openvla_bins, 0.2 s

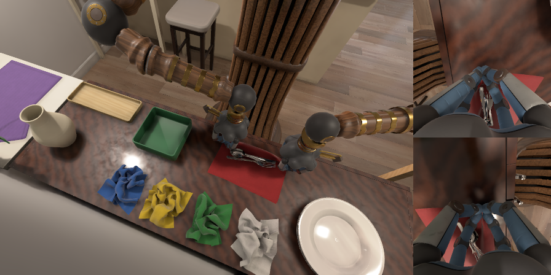R 83 9 821, -7 44 90, 96 -21 18, 3, tips 0 -10 176, 11 0 176, 2 12 175, -12 -1 175. L 325 110 768, 5 48 87, 44 77 -46, 4, tips 0 9 182, 7 -2 182, 0 -14 179, -12 1 178. Base. Camera 745, 2 -47 -88

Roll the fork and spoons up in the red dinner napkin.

128 127 127 128 128 128 1 128 128 128 128 128 128 128 128 128 128 128 128 128 128 127 128 128 128 0 128 128 128 128 128 128 128 128 128 128 128 128 128 128 128
